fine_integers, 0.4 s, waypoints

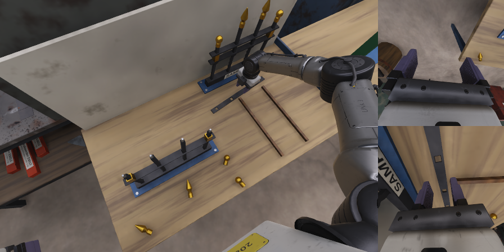R 513 -519 64, 0 0 -100, -99 -11 0, 40. L 304 461 238, 0 0 -100, 0 -100 0, 94. Base. Head -30 69. Camera 209 -28 816, 32 -18 -93, -50 -87 0
51349,-51945,6354,-23364,20983,58,3971,30388,46075,23778,31411,7,-10,9400,0,0,0,-5226,11958

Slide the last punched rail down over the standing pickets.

51652,-52370,1259,-23319,21024,-30,3973,30385,46105,23781,31409,2,-8,9400,-1,-1,0,-5234,11958
